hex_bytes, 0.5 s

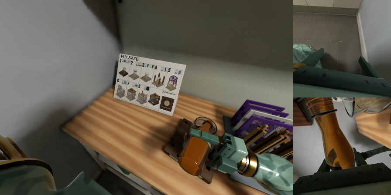R 134 327 168, -91 -3 42, -9 99 -12, 58. L -378 886 -79, -33 71 -63, -81 13 57, 110. Base. Head 28 42. Camera 1354, 0 67 74, 100 0 0

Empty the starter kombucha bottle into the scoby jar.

82F7517F78667F696C90D800800800800800800000800800800800800
